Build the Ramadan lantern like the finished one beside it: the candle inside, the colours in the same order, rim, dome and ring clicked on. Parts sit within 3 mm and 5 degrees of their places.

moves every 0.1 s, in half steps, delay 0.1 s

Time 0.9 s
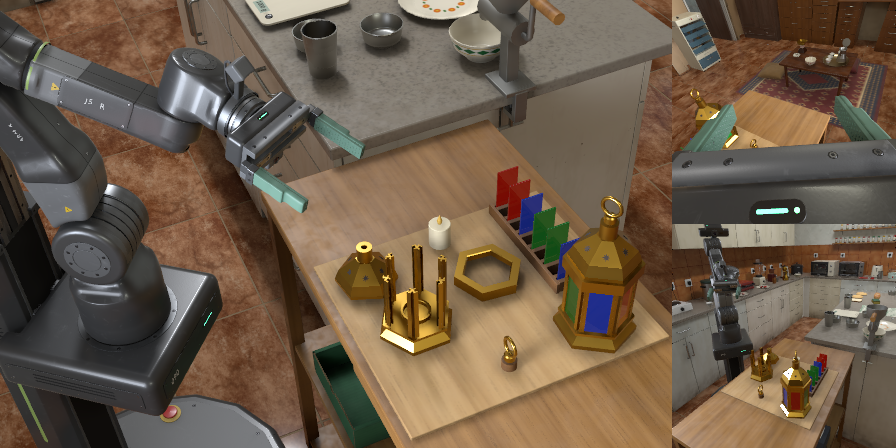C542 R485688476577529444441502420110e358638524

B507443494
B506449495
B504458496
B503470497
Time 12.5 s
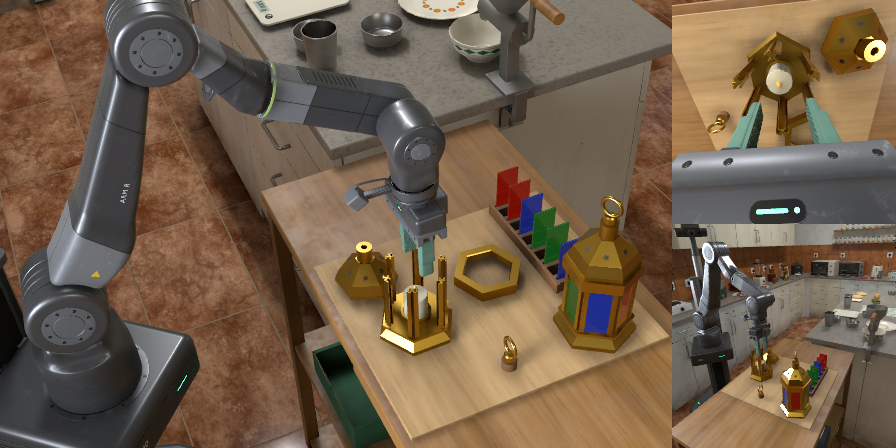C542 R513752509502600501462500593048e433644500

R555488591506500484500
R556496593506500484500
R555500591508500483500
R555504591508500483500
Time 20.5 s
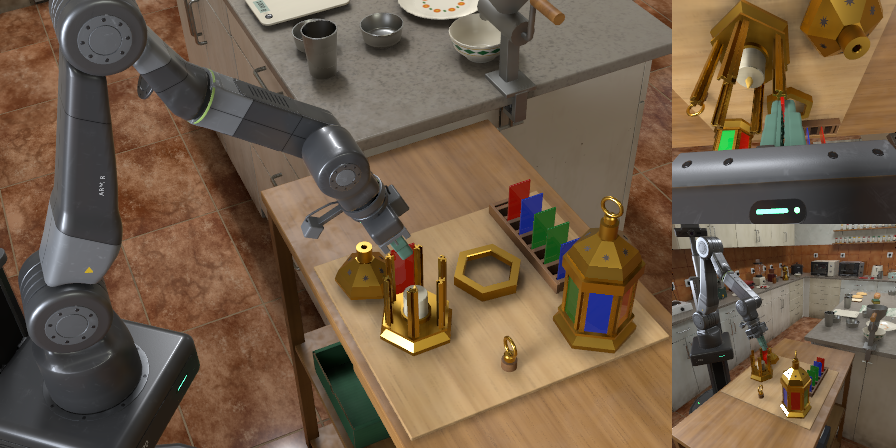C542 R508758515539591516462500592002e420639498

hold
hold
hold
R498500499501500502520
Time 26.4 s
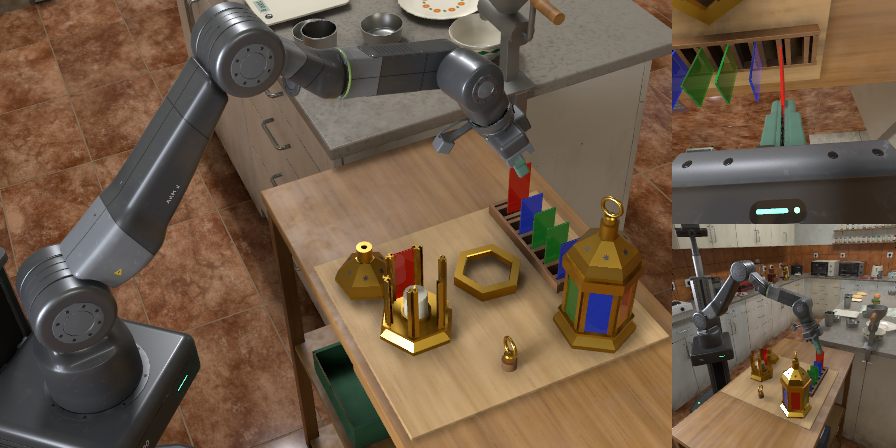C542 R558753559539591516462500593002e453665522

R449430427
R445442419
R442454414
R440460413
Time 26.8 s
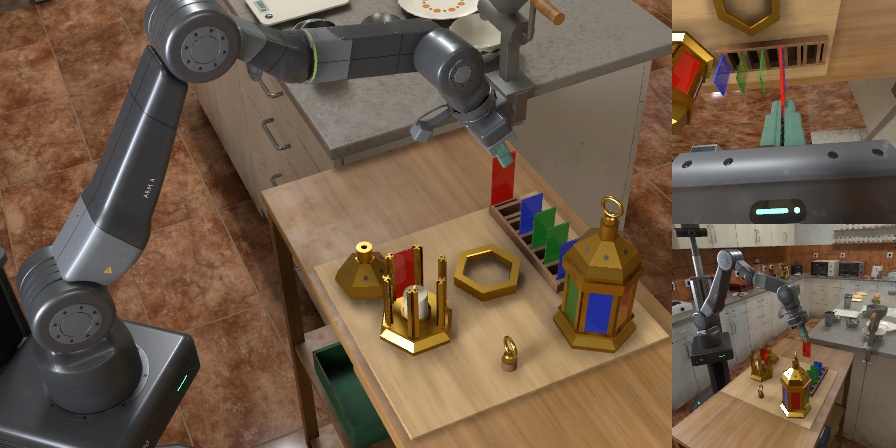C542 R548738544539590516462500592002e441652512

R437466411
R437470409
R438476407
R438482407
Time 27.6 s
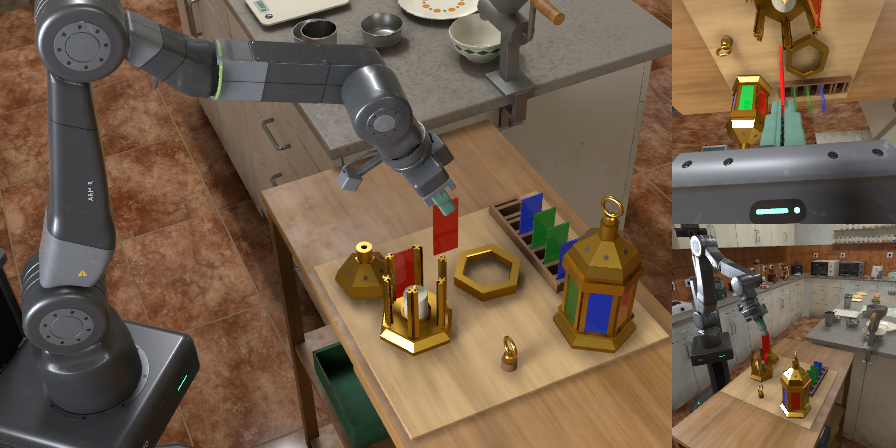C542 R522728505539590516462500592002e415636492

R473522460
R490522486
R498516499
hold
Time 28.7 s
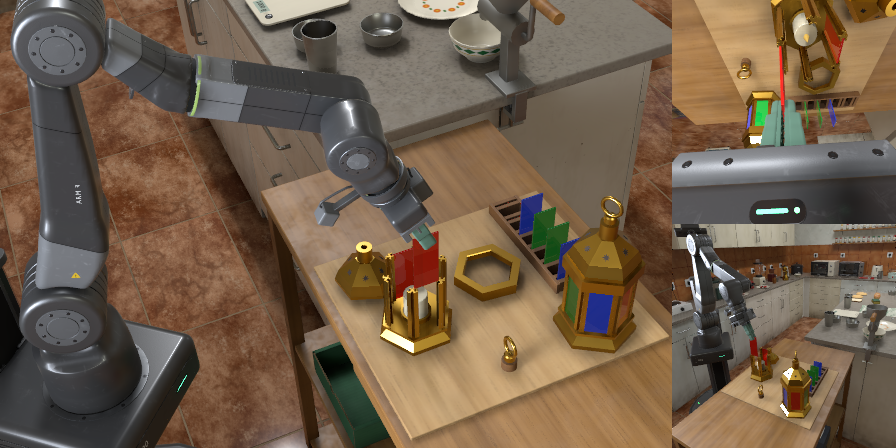C542 R516733496539591516462500593002e411635489

hold
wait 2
R498500501
R498502501
R500504500
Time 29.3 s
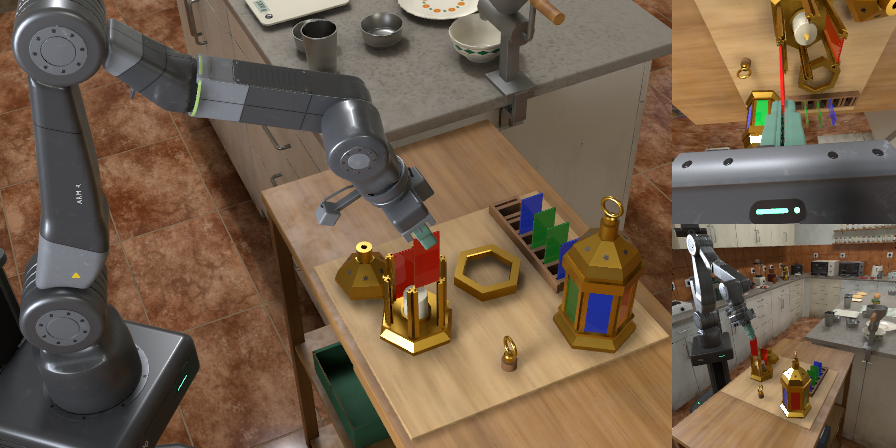C542 R516733496539591516462500593002e411635489

R499506498
R498508499
R498508499
R498506501
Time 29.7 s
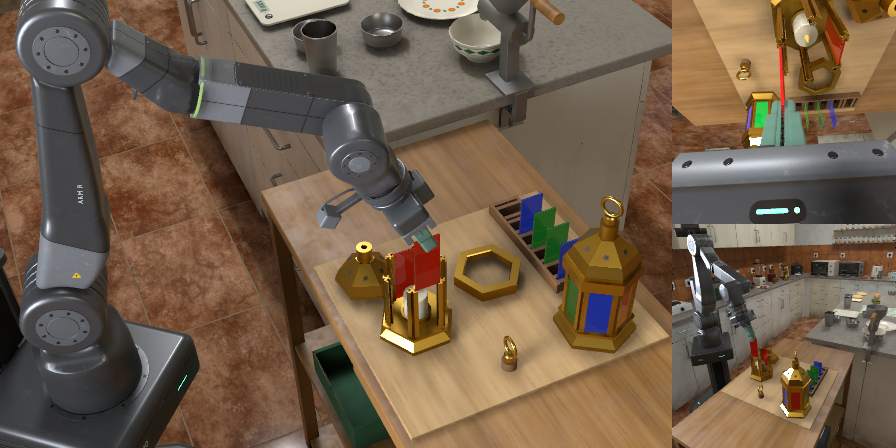C542 R516735496539591516462500593002e412636489

hold
hold
hold
R498512499
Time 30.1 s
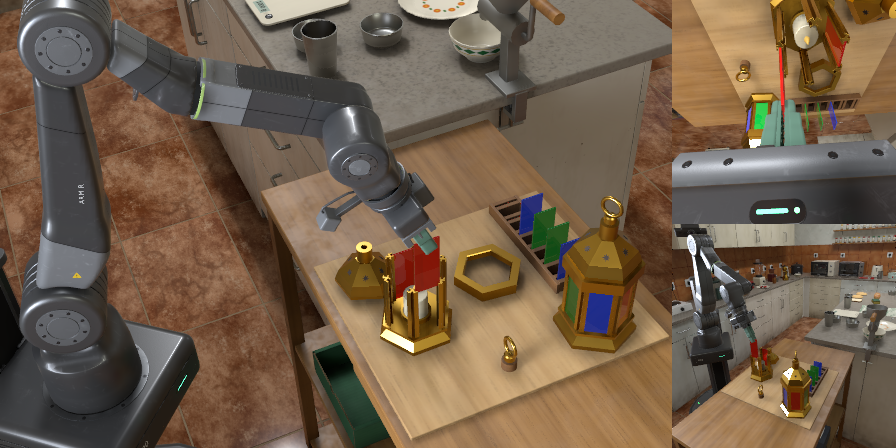C542 R516736496539591516462500593002e413636489

R498528499
R499554498
R499574498
R498580501
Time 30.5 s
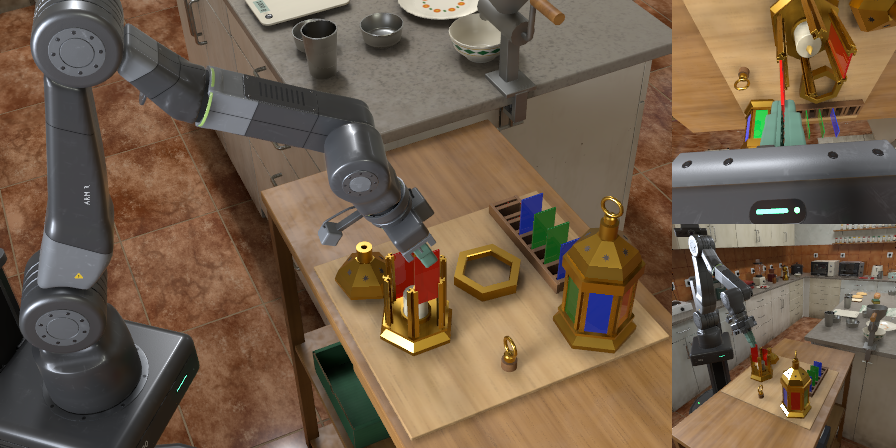C542 R516744496539591516462500593002e416637490

R498572501
R498552499
R498530499
R498512499
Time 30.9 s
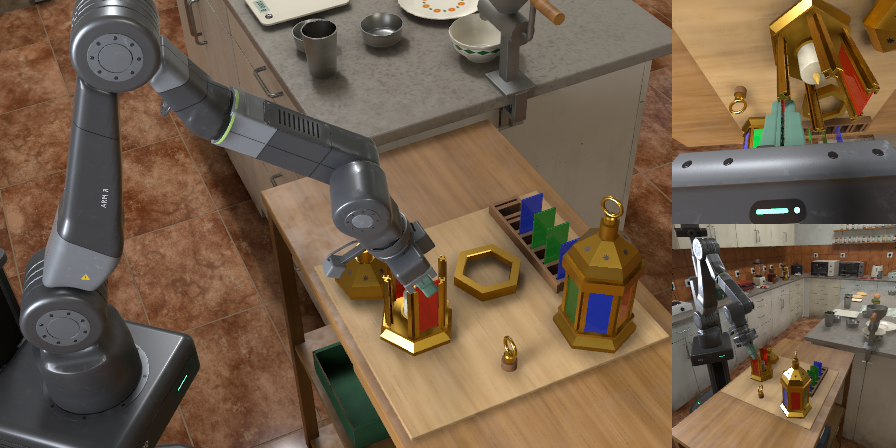C542 R516758496539591516462500593002e426640491

hold
hold
R498498501500500500520
hold
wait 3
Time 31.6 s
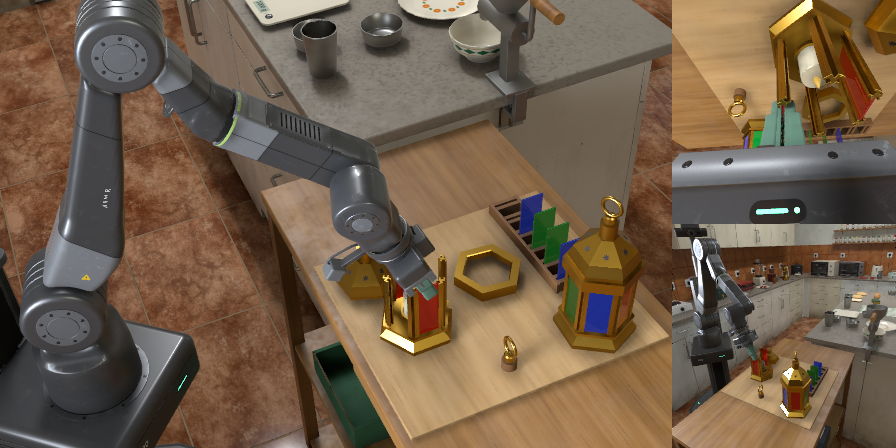C542 R516759496539591516462500593002e427641492

hold
hold
hold
R498482499
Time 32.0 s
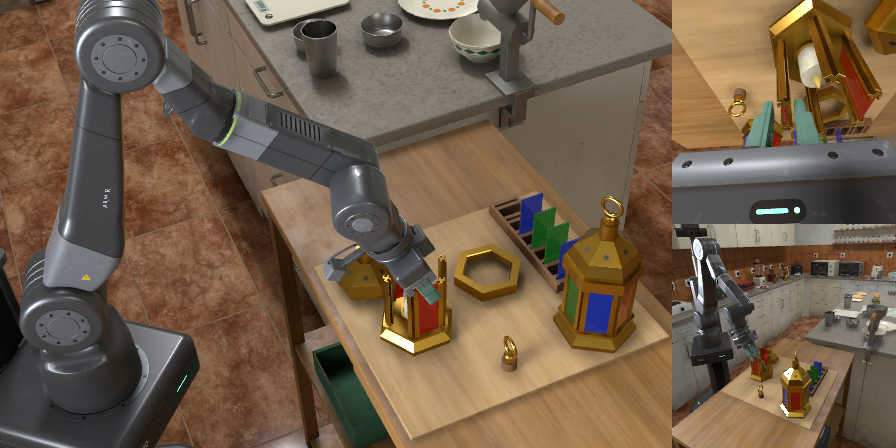C542 R516759496539591516462500593022e427641492

R501464504
R516448523
R533444545
R549460568
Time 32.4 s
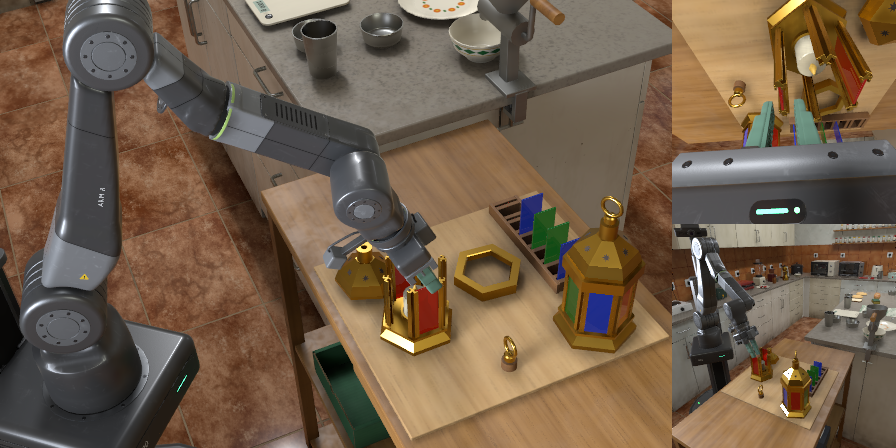C542 R518752498539591516462500593022e424639492

R561482583
R567496590
R567502588
R566506586
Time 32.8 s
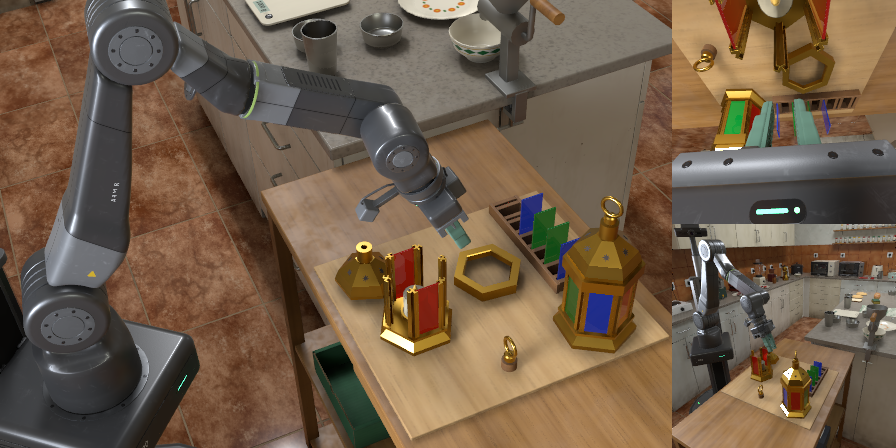C542 R530747515539591516462500593022e430643499

R566508586
R566514586
R568518583
R567524580
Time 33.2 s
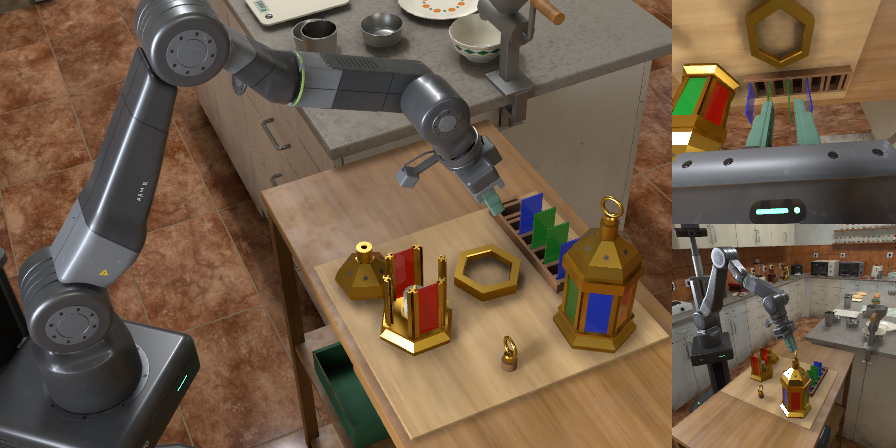C542 R545750534539591516462500593022e443652509

R561530573
R544532548
R526526526
R508512508
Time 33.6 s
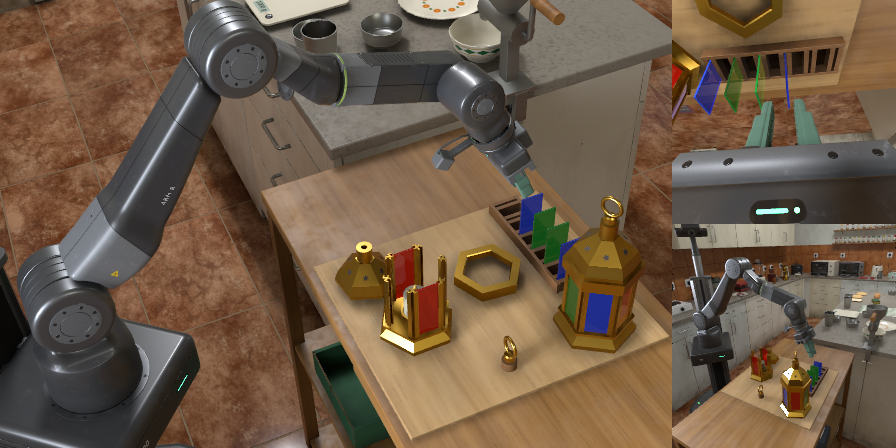C542 R558756549538591516462500593022e454664518

hold
hold
R499498498
hold
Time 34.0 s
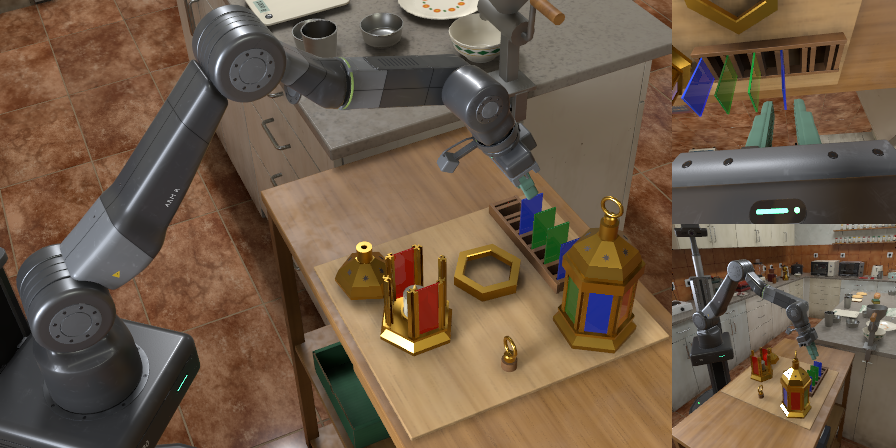C542 R560758550539591516462500593022e456666519

R499502498
R502514501
R509528504
R514536507
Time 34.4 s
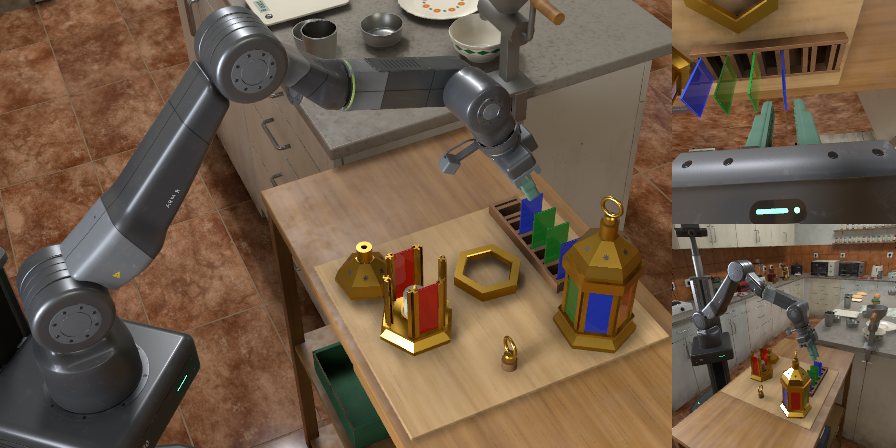C542 R560760550539591516462500593022e457667519

R512534505
R507518502
R500504500
hold
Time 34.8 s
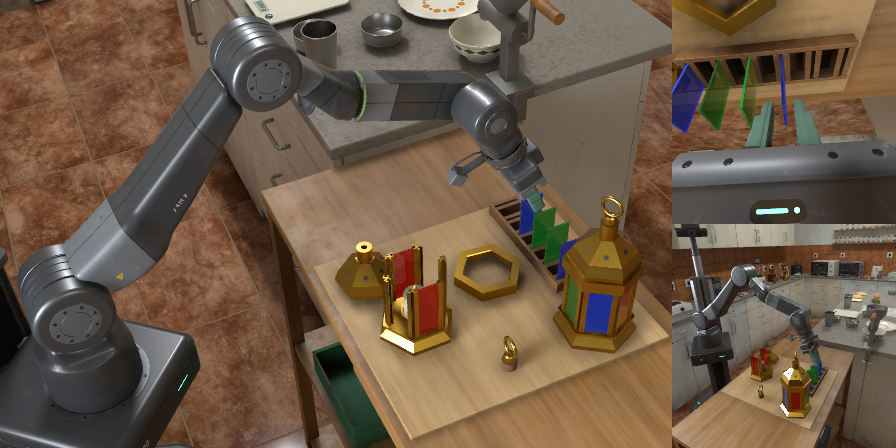C542 R563767552539591516462500593022e460671521

R498498499500500500478
hold
hold
hold
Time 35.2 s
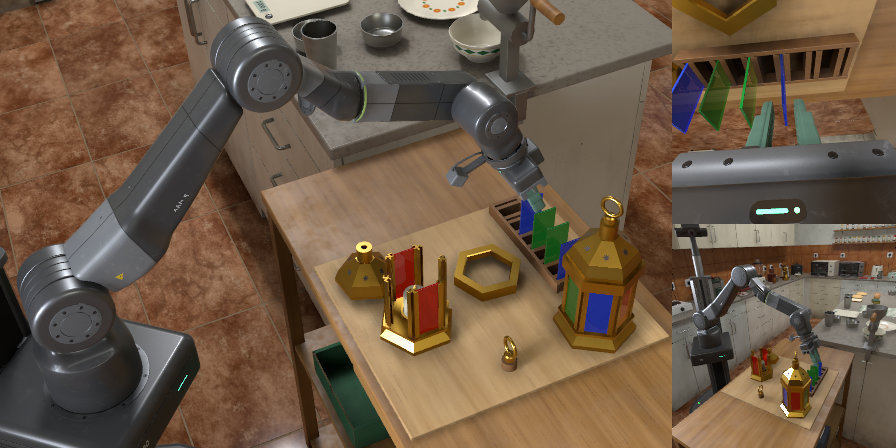C542 R563767552539591516462500593022e460672521

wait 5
R498496499
hold
R496496499
hold
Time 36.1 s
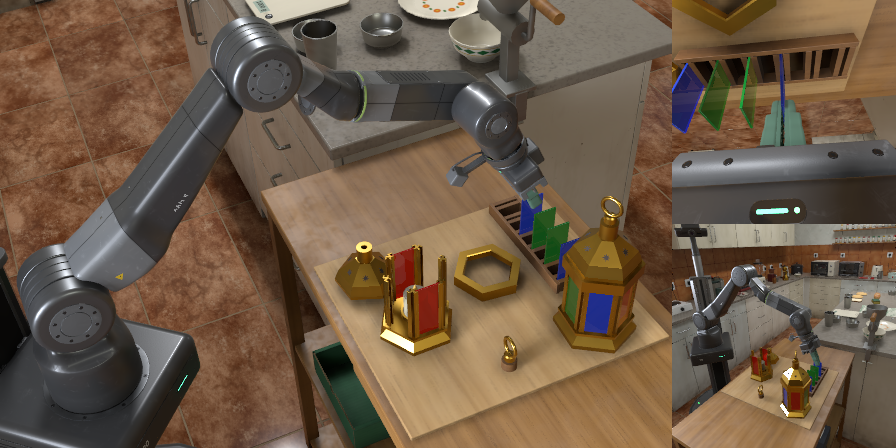C542 R563767552539591516462500593002e460672521

hold
hold
R498482499
R497462497500502500500
R494438493500510500500
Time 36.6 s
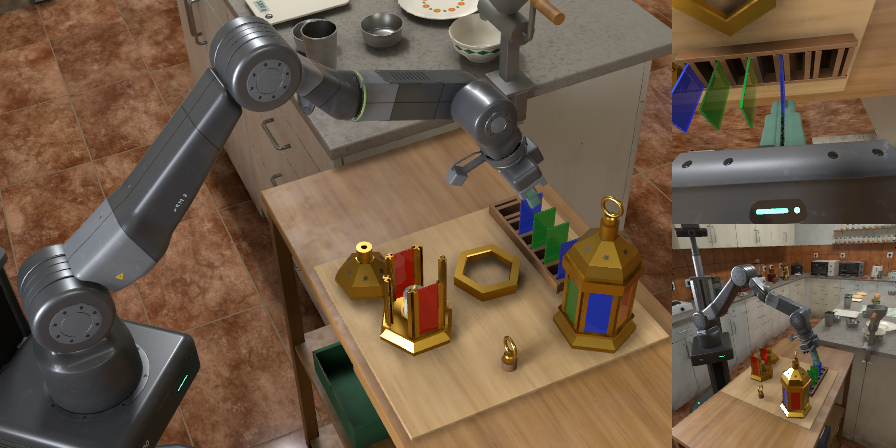C542 R563766552539591516462500593002e460671521

R489422489500522500500
R477416477499530498500
R465424468500534500500
R452436459500536500500
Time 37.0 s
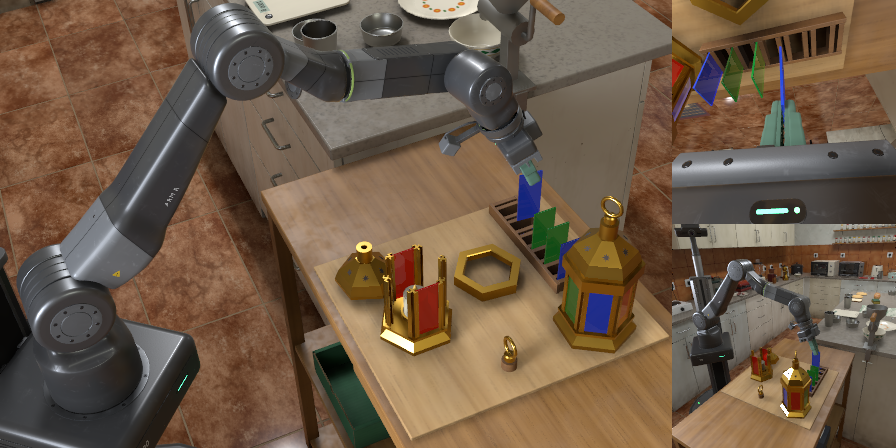C542 R561751549541591510476500597002e454664519

R446444454500538500500
R441452449500538500500
R436458447498538501500
R434464445498536501500
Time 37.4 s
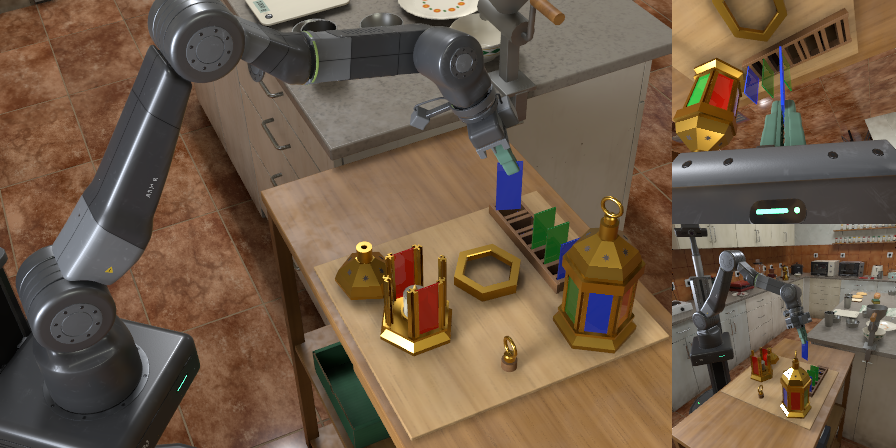C542 R552739541542591500500500600002e442653514

R434468445500536500500
R433472443500538500500
R431476442501538502500
R429482442500538500500
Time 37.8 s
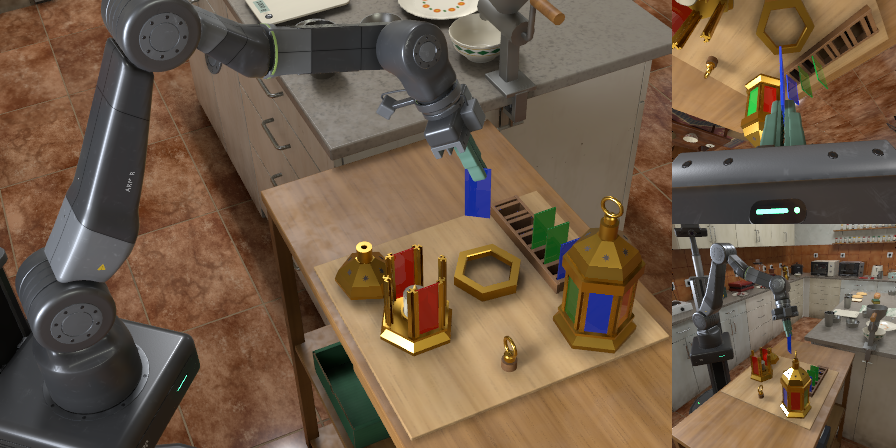C542 R536732528540591487531500595002e431645509

R429488442500536500500
R437498449500532500500
R449508458499528502500
R471518475499518502500
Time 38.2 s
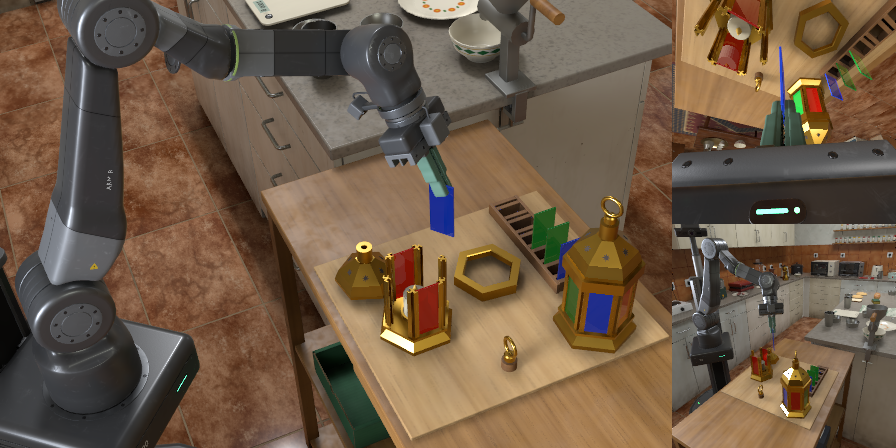C542 R522729516536591477555499584002e421640503

R489520490500506500500
R498514499
R498504499
hold
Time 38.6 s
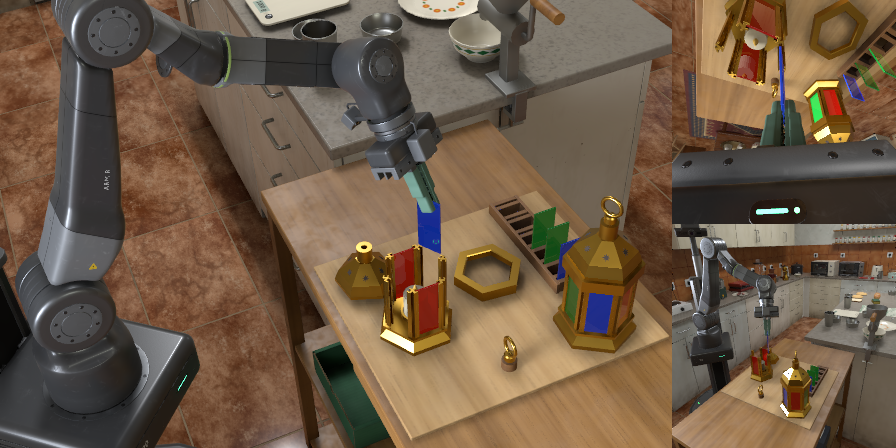C542 R518733513533591474561500579002e420639503

hold
hold
R499502498
R500504500
R500508500
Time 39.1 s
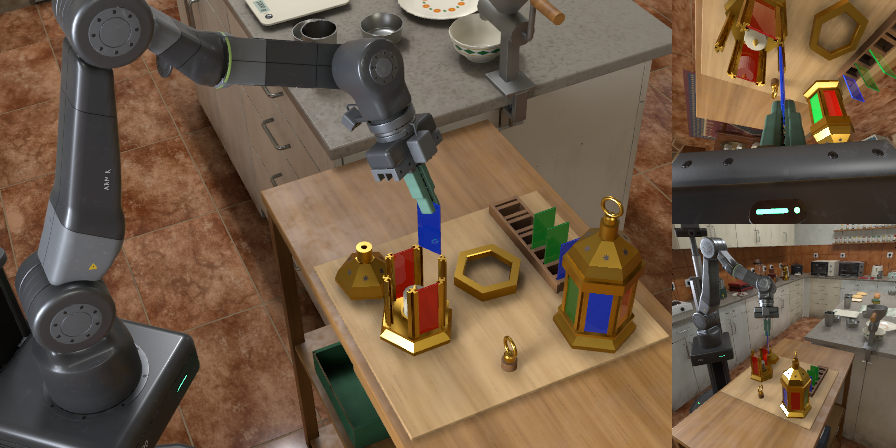C542 R518733513533591474561500579002e420639503

R498508499
R498508499
R498506499
hold
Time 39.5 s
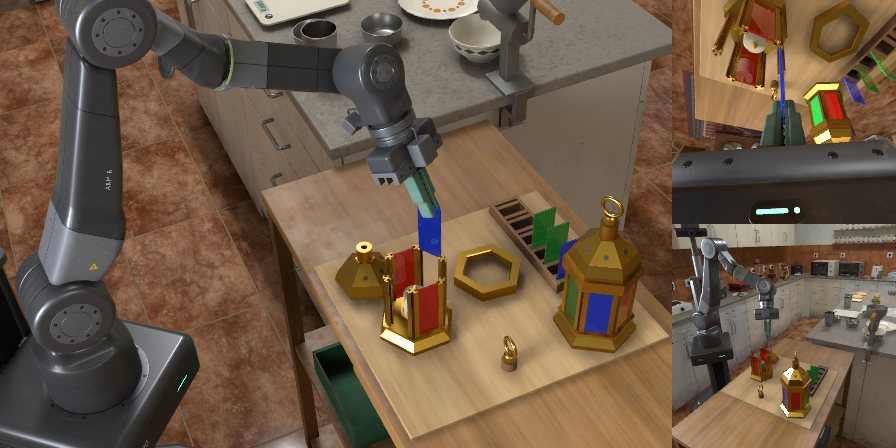C542 R518735513533591474561500579002e421640503

hold
hold
R498512499
R498528499
R499554498
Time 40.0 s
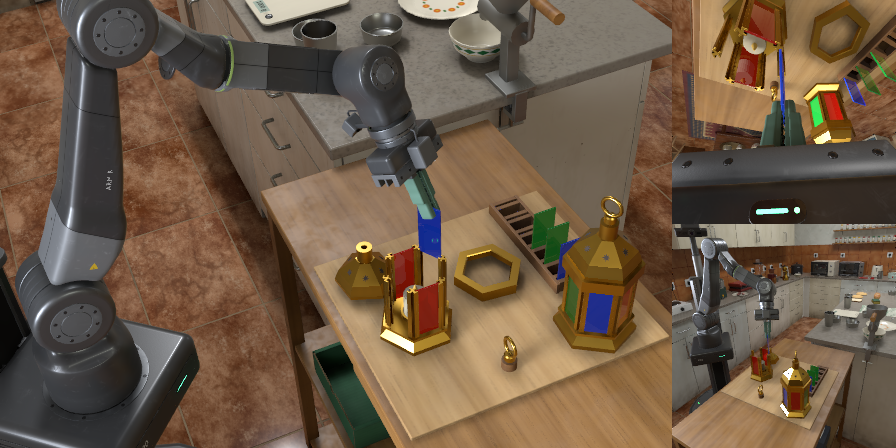C542 R518737513534591474561500579002e421640504

R499572498
R498580499
R498572499
R498552499
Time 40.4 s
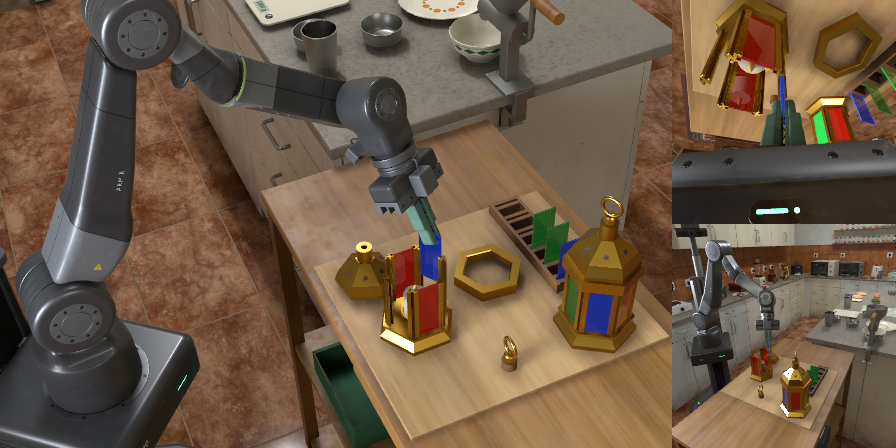C542 R518751513533591474561500579002e428643507

R498530499
R496512499
R498502499
hold
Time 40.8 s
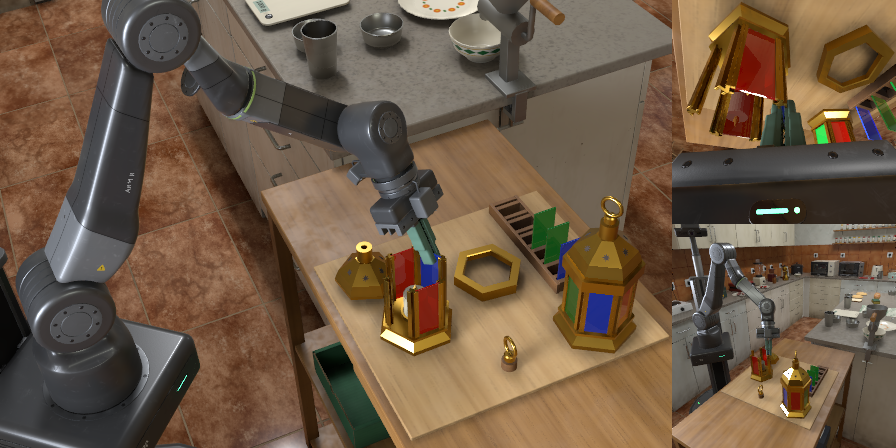C542 R518759513533591474561500579002e432646509

hold
R498498499500500500520
hold
hold
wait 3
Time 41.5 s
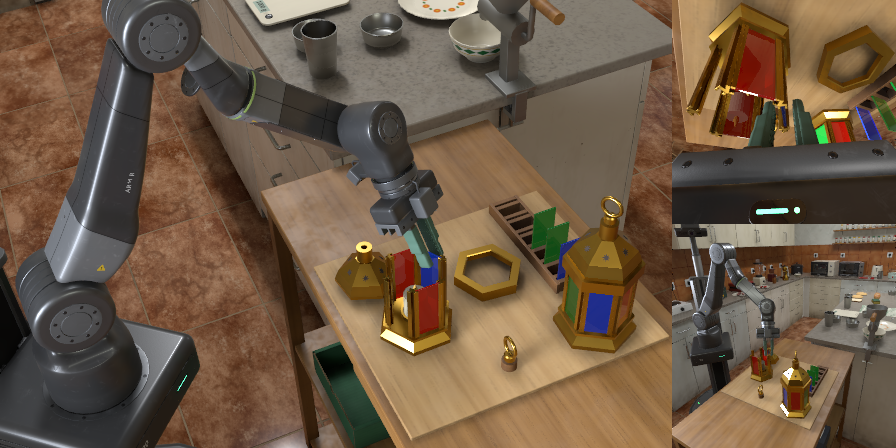C542 R518759513533591474561500579022e432646509

hold
hold
R498484499
R500468500
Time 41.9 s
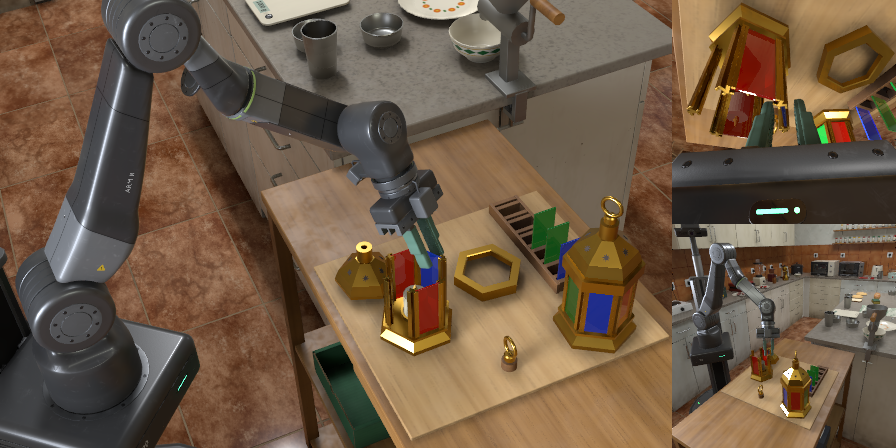C542 R518759513533591474561500579022e432646509

R510454506500492500500
R522450513500482500500
R537464521500472500500
R549482528500466500500
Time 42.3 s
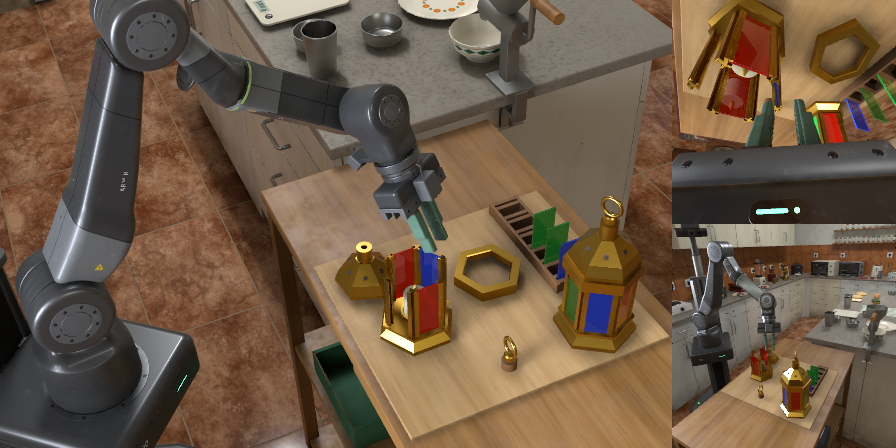C542 R521751514535591476556500583022e429644507

R554494533500464500500
R554496533502464499500
R554500533502466499500
R554502533499466498500
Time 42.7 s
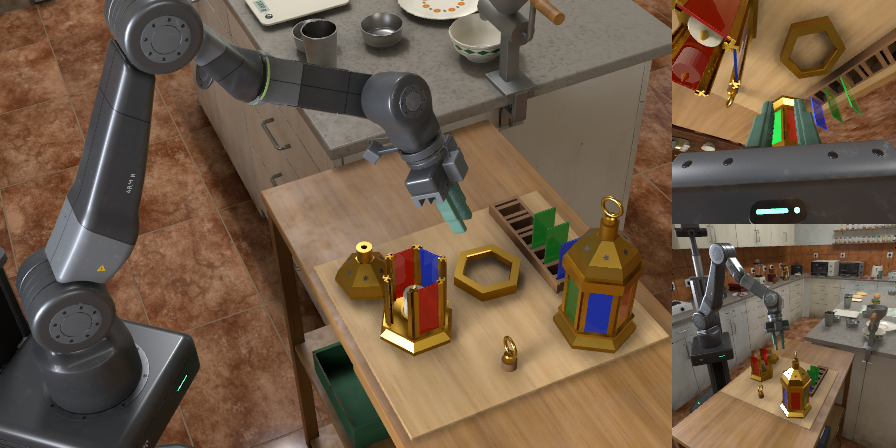C542 R532749522539591486532500595022e434647509

R554504533499464498500
R554506531500464500500
R554508531500464500500
R552510534502464499500
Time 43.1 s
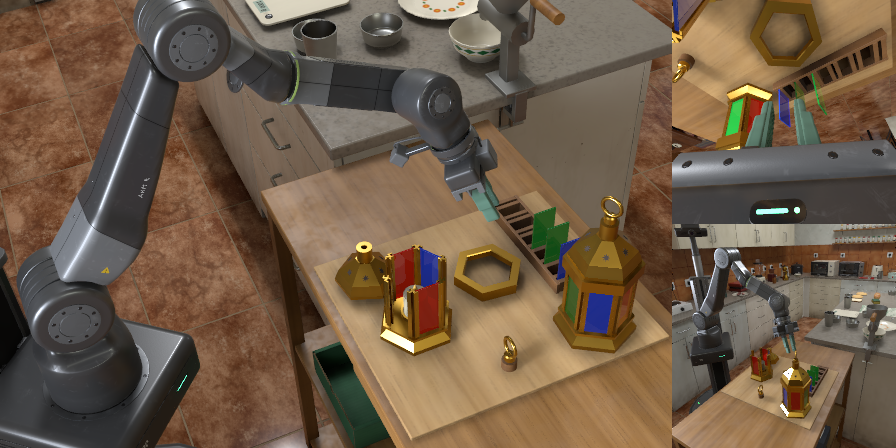C542 R544750529542591497506500600022e442652511

R550512534502464499500
R550514532500464500500
R547518529499466498500
R540522527501468498500
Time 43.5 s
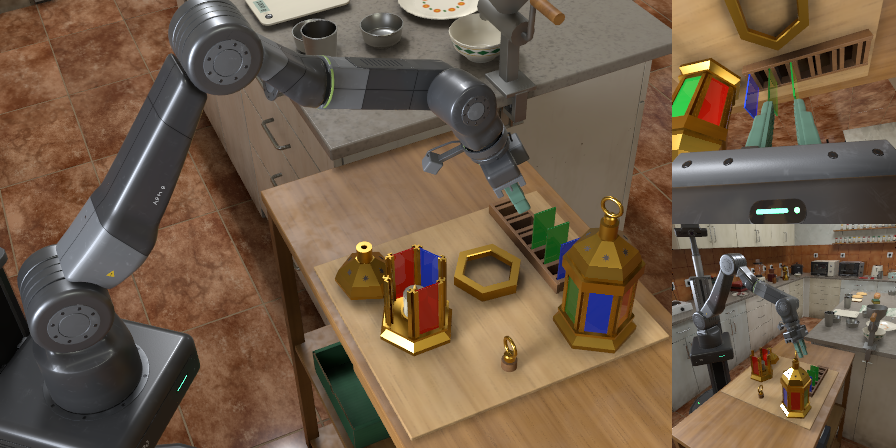C542 R556753536541591509479500598022e451659513

R527520518502476499500
R515516509500486500500
R505508503
hold
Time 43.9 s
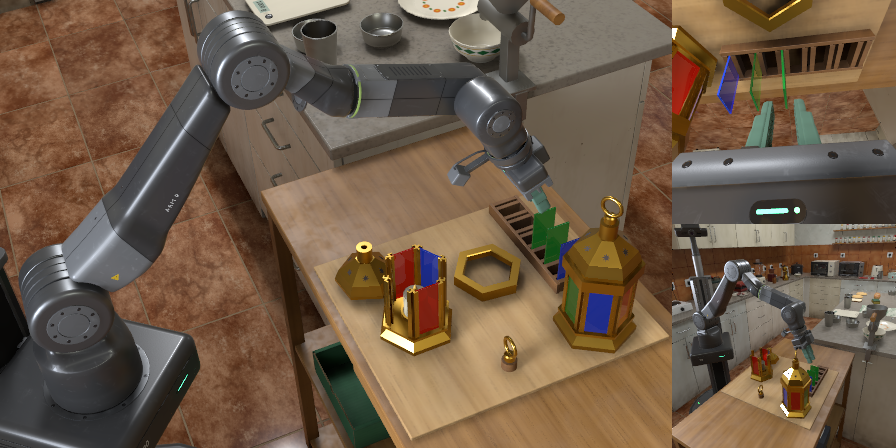C542 R563758541539591516462500593022e458666515

hold
hold
R504514501
R512530505
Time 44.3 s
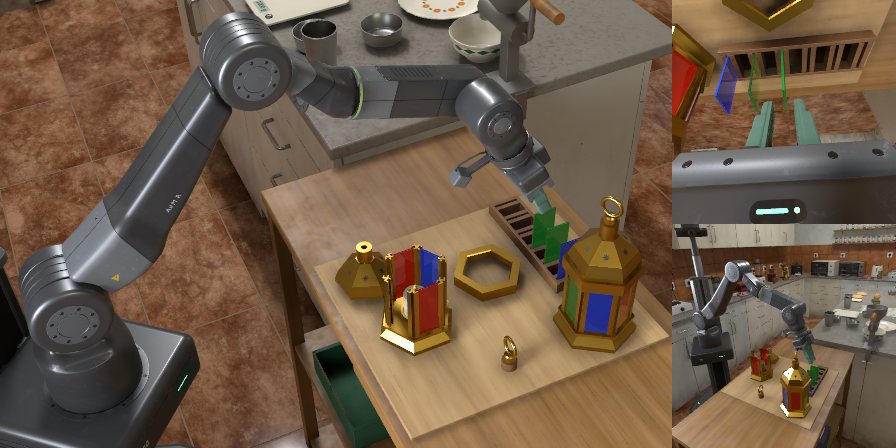C542 R564758541539591516462500592022e458666515

R514538507
R512532505
R507518502
hold
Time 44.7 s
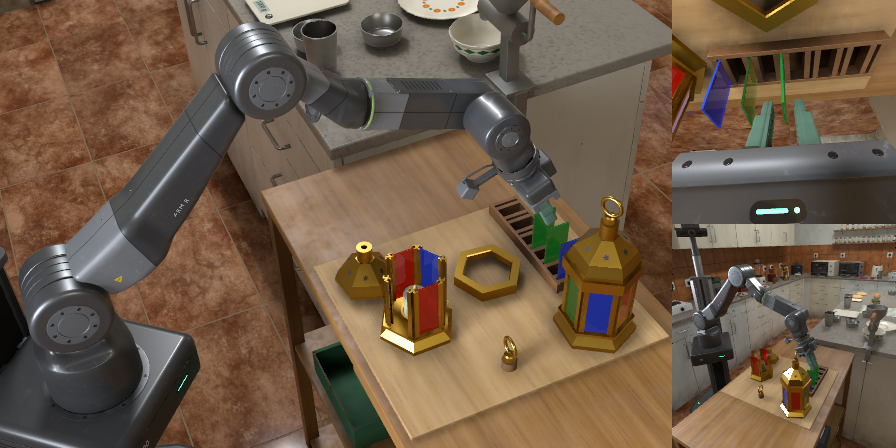C542 R567766542539591516462500592022e462671516

hold
R498498499500500500478
R498498499
hold
hold
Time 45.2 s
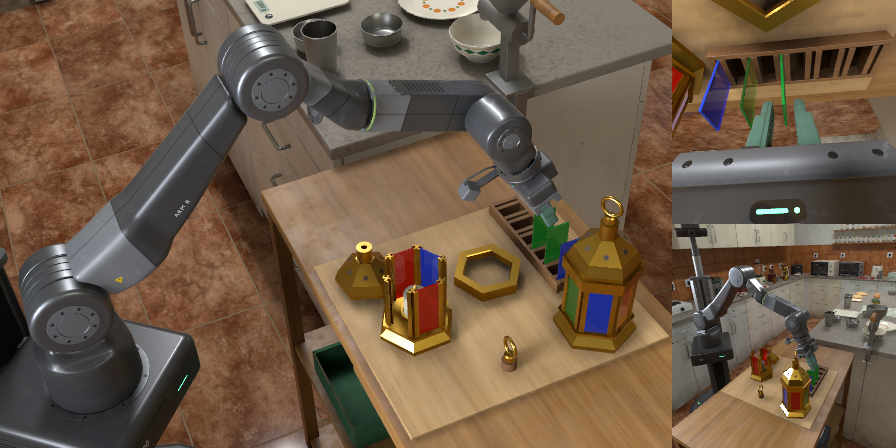C542 R567767542539591516462500592016e463672517

hold
hold
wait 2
R498482499
R498462499
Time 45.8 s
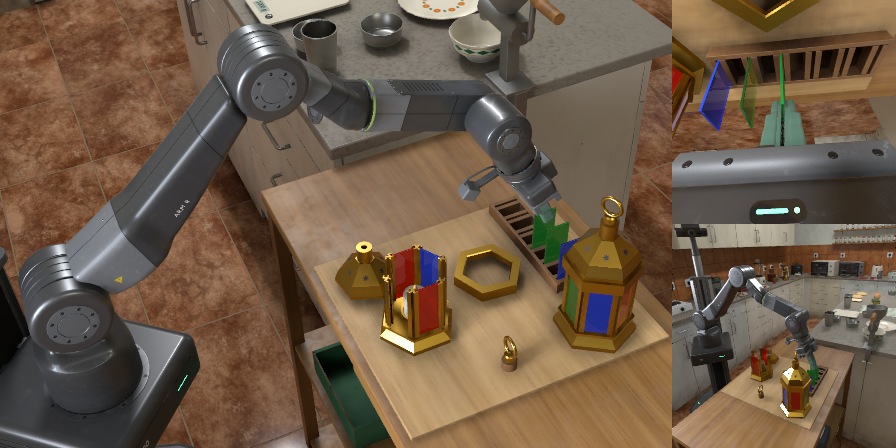C542 R567767542539591516462500592002e463672517

R493436498501490498500
R486422493500478500500
R474418480500470500500
R461426471500464500500
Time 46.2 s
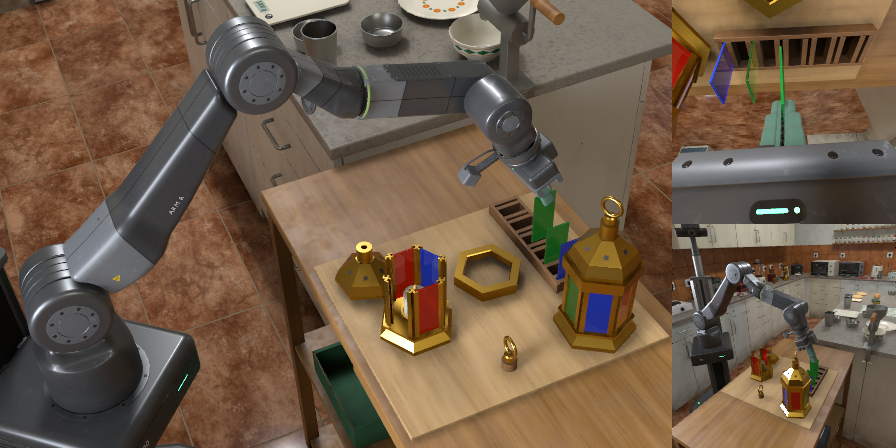C542 R566755542538591519455500589002e459667514

R450434461500462500500
R445442455501462502500
R440452452501462502500
R437458449500462500500
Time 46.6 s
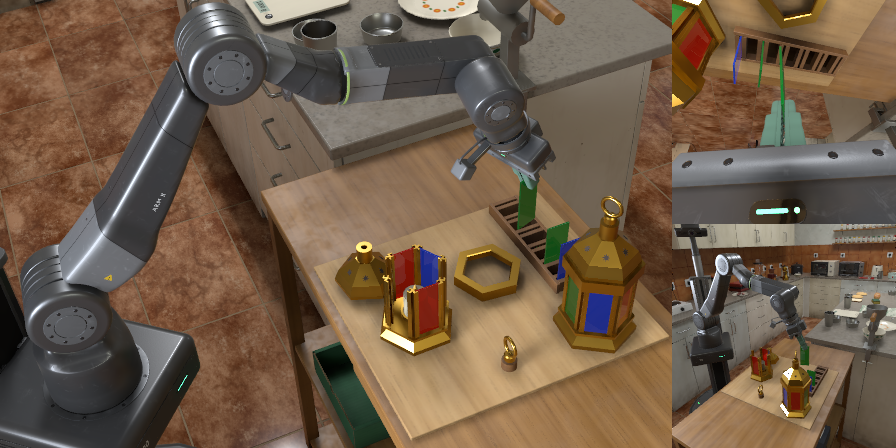C542 R556740534531591529432500574002e451657506

R434464447498464501500
R434468445498464501500
R431474444500462500500
R431476442500462500500
